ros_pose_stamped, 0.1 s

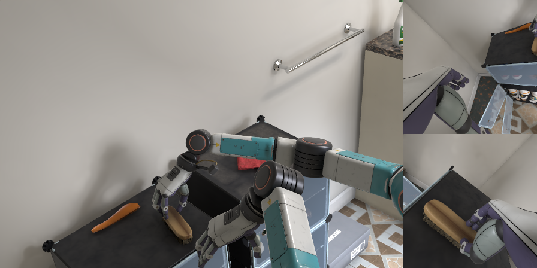R 703 -409 46, 7 5 -100, 81 58 8, 30, tips 16 32 119, 21 76 123, 4 78 122, -13 74 119, -27 75 107. L 518 -31 249, 0 0 -100, -100 0 0, 93, tips 15 10 122, 21 -103 119, 4 -105 123, -13 -106 119, -28 -102 98. Camera 445 761 1057, 11 -84 -54, -99 -6 -10
right_pose: {position: {x: 0.7033, y: -0.4088, z: 0.0459}, orientation: {x: 0.458, y: 0.888, z: 0.037, w: 0.019}}
right_gripper: {position: 0.0299}
right_thumb: {thumb_x: 0.0162, thumb_y: 0.0320, thumb_z: 0.1191}
right_index: {index_x: 0.0208, index_y: 0.0763, index_z: 0.1231}
right_middle: {middle_x: 0.0041, middle_y: 0.0775, middle_z: 0.1223}
right_ring: {ring_x: -0.0128, ring_y: 0.0741, ring_z: 0.1192}
right_little: {little_x: -0.0273, little_y: 0.0754, little_z: 0.1074}
left_pose: {position: {x: 0.5185, y: -0.0309, z: 0.2492}, orientation: {x: 0.708, y: -0.706, z: 0.000, w: 0.000}}
left_gripper: {position: 0.0931}
left_thumb: {thumb_x: 0.0150, thumb_y: 0.0097, thumb_z: 0.1220}
left_index: {index_x: 0.0212, index_y: -0.1034, index_z: 0.1190}
left_middle: {middle_x: 0.0040, middle_y: -0.1050, middle_z: 0.1229}
left_ring: {ring_x: -0.0125, ring_y: -0.1056, ring_z: 0.1194}
left_little: {little_x: -0.0284, little_y: -0.1015, little_z: 0.0984}

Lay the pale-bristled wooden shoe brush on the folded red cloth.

right_pose: {position: {x: 0.7001, y: -0.4116, z: 0.0393}, orientation: {x: 0.459, y: 0.888, z: 0.024, w: 0.009}}
right_gripper: {position: 0.0150}
right_thumb: {thumb_x: 0.0162, thumb_y: 0.0340, thumb_z: 0.1191}
right_index: {index_x: 0.0208, index_y: 0.0653, index_z: 0.1221}
right_middle: {middle_x: 0.0043, middle_y: 0.0709, middle_z: 0.1219}
right_ring: {ring_x: -0.0128, ring_y: 0.0704, ring_z: 0.1192}
right_little: {little_x: -0.0272, little_y: 0.0717, little_z: 0.1076}
left_pose: {position: {x: 0.5196, y: -0.0322, z: 0.2487}, orientation: {x: 0.707, y: -0.707, z: 0.000, w: 0.000}}
